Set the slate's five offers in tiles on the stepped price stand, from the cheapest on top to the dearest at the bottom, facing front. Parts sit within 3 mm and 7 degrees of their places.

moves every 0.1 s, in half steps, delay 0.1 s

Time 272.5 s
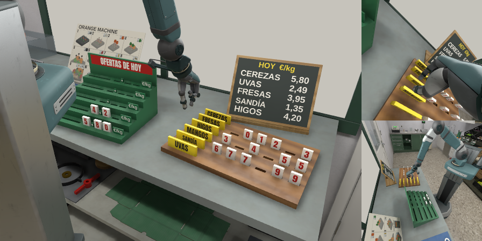C529 R514608469500599489565509576011t515528624i515565626m507543574e469473425

R621510479487500498500
R621512479486498500500
R618518479487498501500
R617522481489498500500
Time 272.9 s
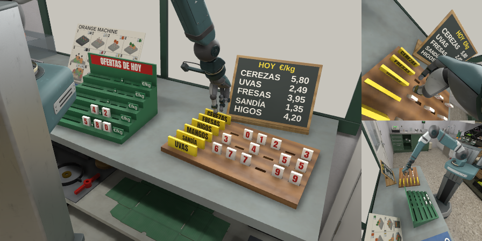C529 R540611465499598478564517575011t515528624i515565626m507543574e480483421

R607526482489496500500
R590532484492496500500
R563534490494496500500
R537532495
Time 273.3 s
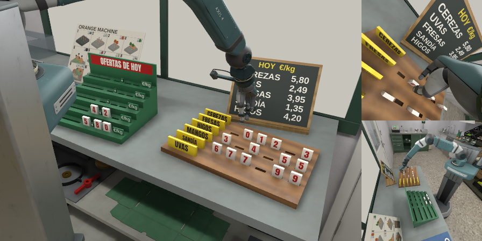C529 R561617461499596471562523575011t515528624i515565626m507543574e490499418

R516520496
hold
R500500500500500500500
hold
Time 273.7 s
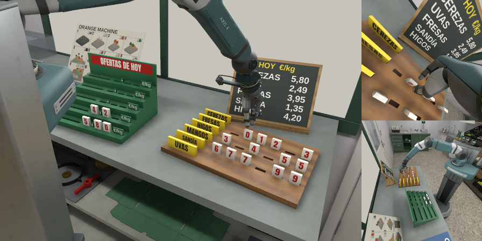C529 R565620460499595470562524575011t515528624i515565626m507543574e492506418

R500500500
R500502500
R500516500
R499532499
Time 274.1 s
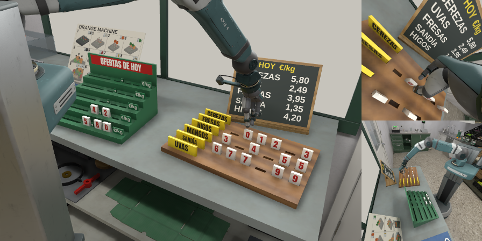C529 R565621460499595470562524575011t515528624i515565626m507543574e492506418

R500536500
R500532500
R500524500
R500516500t500505500i500494500
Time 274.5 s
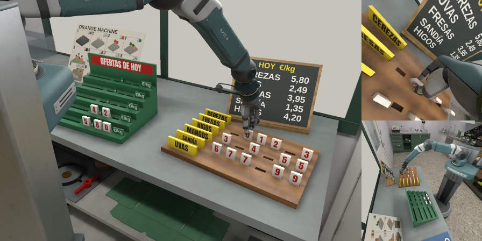C529 R565628460499595470562524575011t515528624i515565626m507543574e493512418

hold
Rt500505500i500494500
Rt500504500i501494500
Rt500504500i501494500
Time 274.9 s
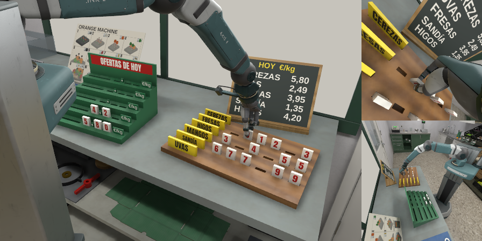C529 R565630460499595470562524575003t515533624i516559626m507543574e493514418

Rt500504500i501493499
Rt500502499i500496498
Rt500505498i501494497m500500497
R497500500
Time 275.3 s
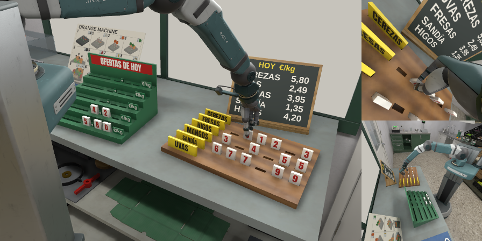C529 R565630460499595470562524575001t515534625i516556626m507543574e493514418

R493496504t500506498i501494498m500500497
R488492508500498500500m500500497
R488492508
R490492507500498500500i501493498m500500497
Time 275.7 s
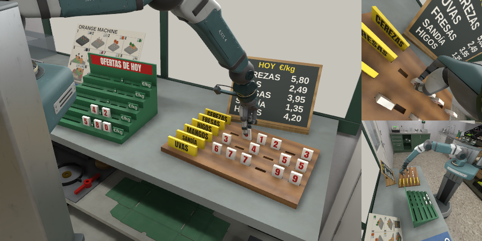C529 R563628461499595470561524575000t515535624i516556625m507544570e492512419

R493490504500498500500
R494484503m500500497
R491474503
R484466504
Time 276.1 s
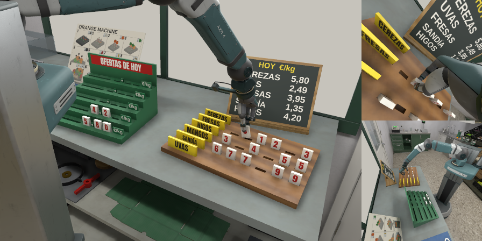C529 R562626462500595470560524576000t515535624i516555625m507544567e492510420

R460458507503500500500
R432454509506502500500
R405454510509502497500
R388460510510502499500
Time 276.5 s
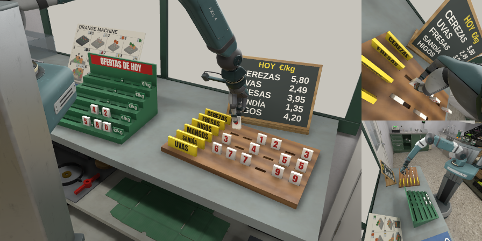C529 R551617464500596473561521576000t515535624i516555625m507544566e488497420

R381468511510504502500
R378476511510502502500
R375480511511500500500
R374484512513500502500
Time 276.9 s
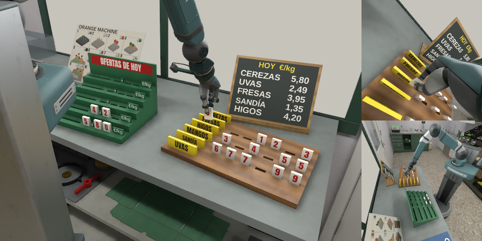C529 R522610466501599483562513577000t515535624i516555625m507544566e474477423

R374486512511500503500
R374488512513498505500
R374492512513496505500
R374494512513494505500t502505499
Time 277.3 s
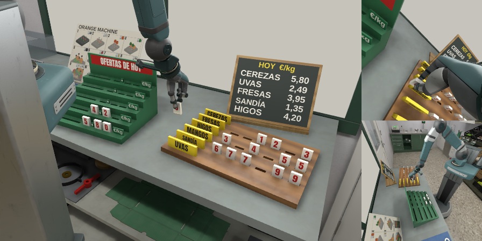C529 R498607469499600492561507579000t515535624i516555625m507544566e466471425

R374496515511492506500
R374500515511490506500
R372504513513488507500
R374508515513488507500
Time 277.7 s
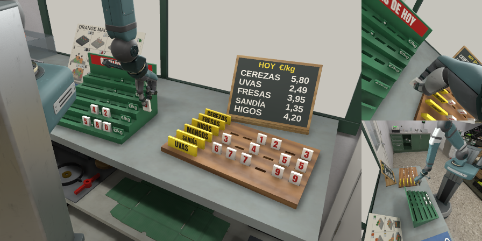C529 R472607471496600500555502583000t516535624i516555625m507544566e454467431

R384514517511486509500
R396520515510488507500
R425526513507490507500
R454528513504494504500
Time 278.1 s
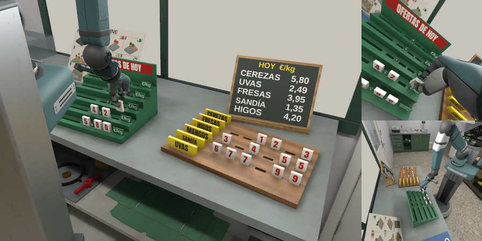C529 R449610475491599508547498588000t516535624i516555625m507544566e443470439

R479518509503498503500
hold
R497500500
hold
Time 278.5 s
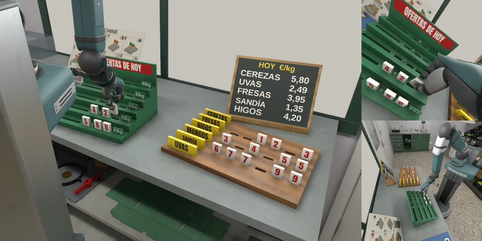C529 R445613476489599509546497589000t516535624i516555625m507544566e440474443

R499502501
R500514508494498500500t500506499i501494499
R501524513490496501500
R501524510492496500500
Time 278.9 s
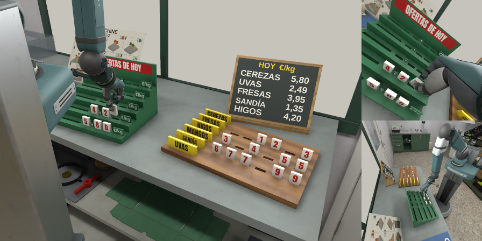C529 R445615477488599506545500589000t516535624i516556626m507544566e440475444

R501518504
R501516501
R500514503503500500500
R500514503507500499500
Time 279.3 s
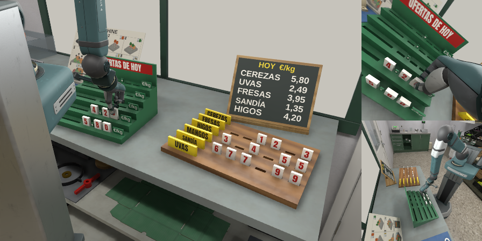C529 R445619478489599504544502590000t516536624i516555626m507544566e441479446

R500514503511500497500
R499512501514498495500
R499510499516498493500
R500506500
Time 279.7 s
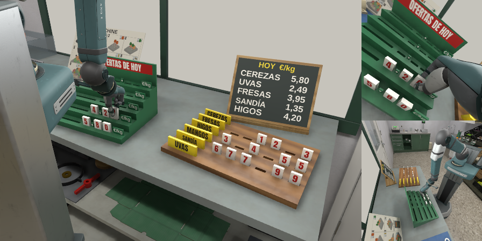C529 R445621479491599512543493590000t516536624i516555626m507544566e441483448

R500506500504500499500
hold
hold
R500500500
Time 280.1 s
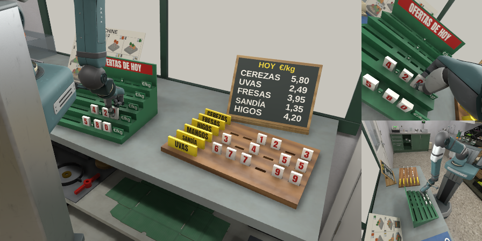C529 R445622479492598516543489590000t516536624i516555626m507544566e441486450

R500496500
R500492500496500501500
R500488500491500503500
R500484497490500504500
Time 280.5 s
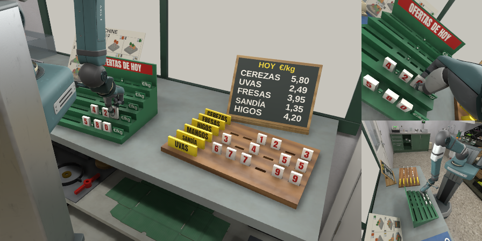C529 R445621479492599513543491590000t516535625i516555626m507544566e441484449

R497484494487500504500
R496482493489500503500
R495480494491500503500
R496486496494500503500
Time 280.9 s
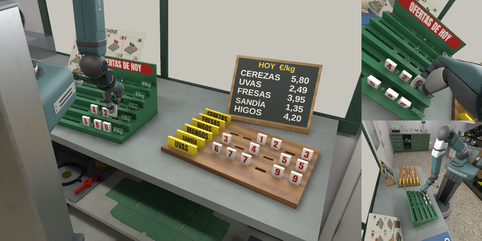C529 R444616477489599505543500590000t516535625i516555626m507544566e440476445

hold
hold
hold
R506508500526504495500
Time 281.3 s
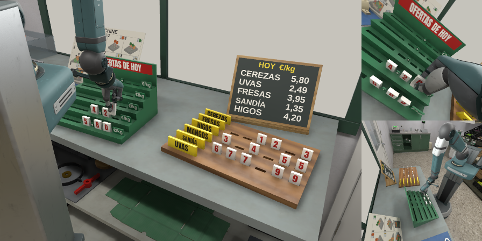C529 R443616477488599504543502590000t516535625i516555626m507544566e439475444

R511514500547508491500
R510516499536508494500
R504516502
R500516503
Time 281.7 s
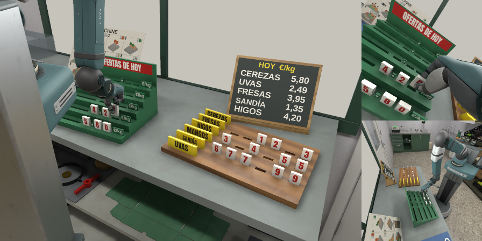C529 R445618478493596526547480586000t516535625i516555626m507544566e442486449

R499516501501500499500
R500516500
R500514500
R499512501
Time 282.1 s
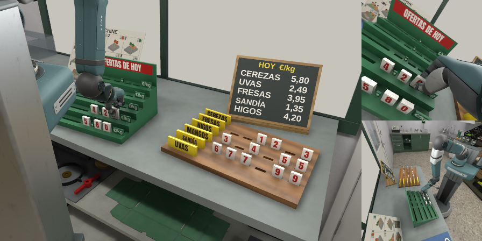C529 R445622478494596527546479586000t516535625i516555626m507544566e443490451

R499512501500500500500
R500510503
R500508503
hold
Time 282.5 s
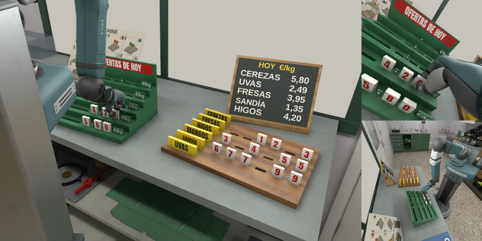C529 R445624479493596527546479586000t516535625i516555626m507544566e443493452

R500502500
hold
hold
R499500499t500504499i501496499
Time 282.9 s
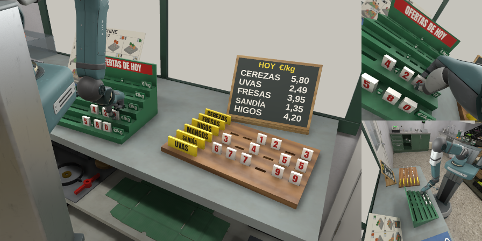C529 R445624479493596527546479586000t516535625i516555626m507544566e443494453

R499500496t500501500i500499500
Rt500499500i500501500
R499498499t500497500i499503500
R499486499t500494500i499505499
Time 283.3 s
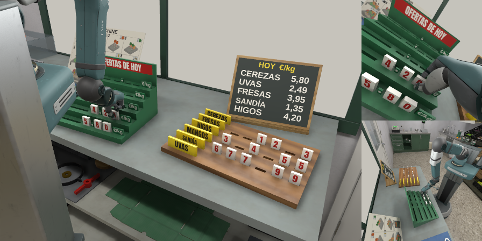C529 R445624478493596527546479586001t516534625i516557627m507544566e443494453

R500472497t500493500i499508499m500500502
R510468496499502499500t500498500i500506499
R524474494496504498500t500498500i500505500m500500502
R547480489492508497500m500500502
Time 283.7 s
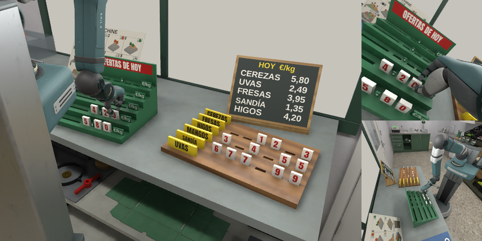C529 R446619478494596526547479586010t515529625i516563625m507544568e443489451

R571482482487510493500m500500502
R593486479485512492500m500500502
R608488475482514492500m500500502
R615490474480514494500m500500502
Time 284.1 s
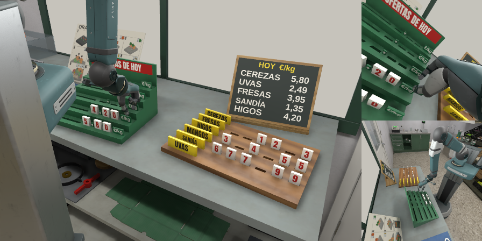C529 R463616473500599517553486584011t515528625i516565626m507543570e451481444

R618494474479512495500m499500502
R618496474479510495500m499500502
R620496472480508497500m500500502
R620500472480508499500m500500502
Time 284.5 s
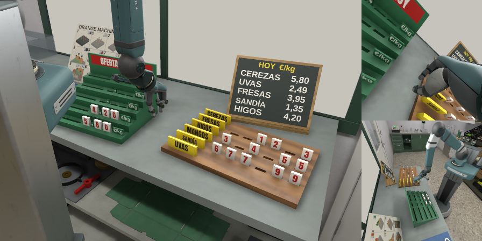C529 R487615468504600502560496580011t515528625i516565626m506543572e462476433

R620500472480506499500
R621502471482504501500
R620504472482504501500
R618508471482502504500
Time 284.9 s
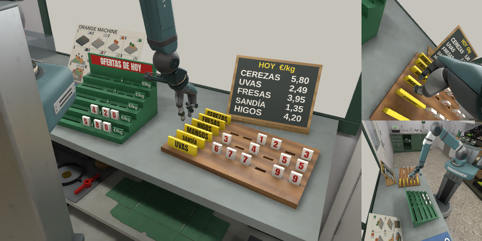C529 R516615461503599485563510577011t515528625i516565626m506543574e475478423

R617508472482500504500
R607512473484498504500
R593516476487498504500
R568518482491498503500
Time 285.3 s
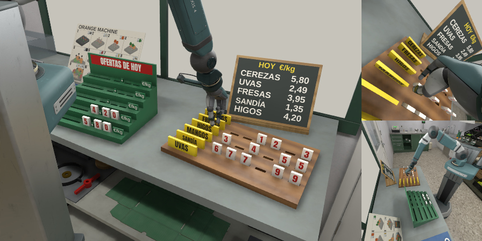C529 R536617455499597474562520576011t515528625i516565626m506543574e482484419

R544518489
R521512494497500500500
hold
hold
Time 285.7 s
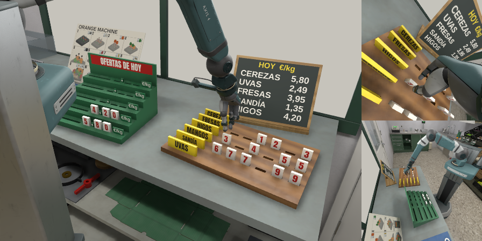C529 R545620453498596471562524575011t515528625i516565626m506543574e487491417

hold
R497518500
R496534498
R499538499
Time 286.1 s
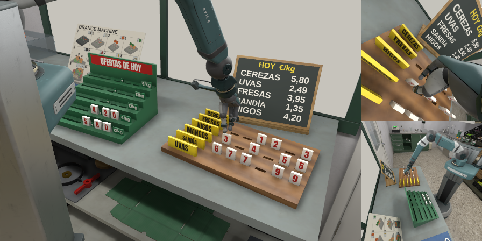C529 R544623453498596471561524575011t515528625i516565626m506543574e487492418

R500532500
R500524500
R500516500t500506500i500494500
R500506500
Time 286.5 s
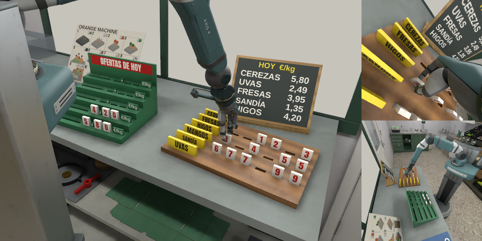C529 R544629453498596471561524575011t515528625i516565626m506543574e489498419

Rt499506500i500494500
Rt500506500i501493500
Rt500505500i501494500
Rt500506500
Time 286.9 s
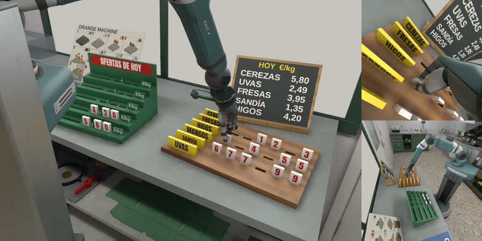C529 R544630453498596471562524575001t515535625i516558626m506543574e489498419

Rt500504498i500495498
Rt501506497i501493497m500500497
R499500501
R491496505500498500500m500500497
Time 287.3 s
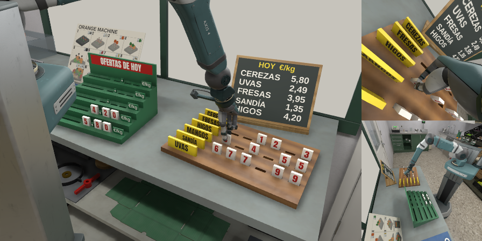C529 R544630453498596471562524575000t515536624i516557626m506543572e489498419

R486490508m500500497
R484492509500496500500
R488494508t500505499m500500497
R491490505500498500500
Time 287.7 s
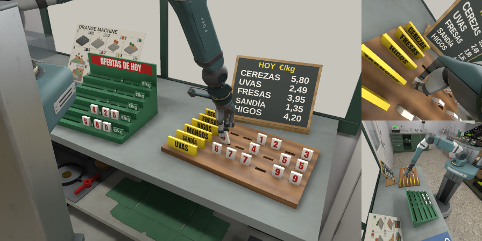C529 R542628455499596471560524577000t516536624i516557626m506544569e488496420

R493482504m500500497
R489472505
R484462509500498500500
R467446515503498500500
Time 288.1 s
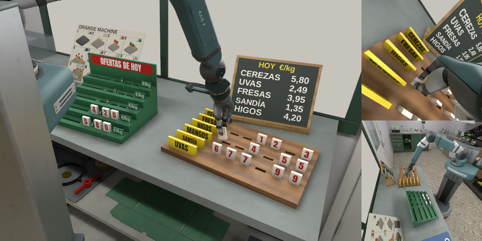C529 R540624456500596471559523577000t516536624i516556626m506544566e486493420

R444434522506498500500
R419434530508500500500
R400440537510500502500
R390450541513498502500
